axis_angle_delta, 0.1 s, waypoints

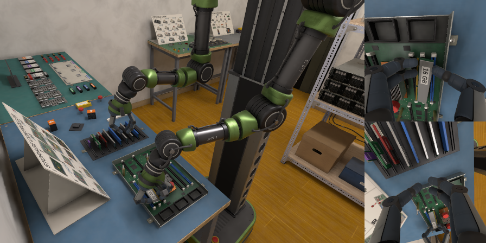R 439 -272 121, -6 1 -100, -94 34 6, 11, tips 0 -15 146, 12 14 147, -12 14 147. L 516 29 22, -8 6 -100, 98 -19 -9, 24, tips 0 20 129, 12 -21 131, -12 -21 131. Base. Camera 829 411 702, -61 -55 -57, -71 71 7

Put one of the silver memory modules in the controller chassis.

right position: 0.0 0.0 0.0; gripper: 1.0; thumb: 0.0 0.0 0.0; index: 0.0 -0.1 0.0; middle: 0.0 0.0 0.0
left position: 0.0 0.0 0.8; gripper: 1.0; thumb: 0.0 -0.4 -0.2; index: 0.0 0.4 -0.2; middle: 0.0 0.4 -0.2
base: 0.0 0.0 0.0
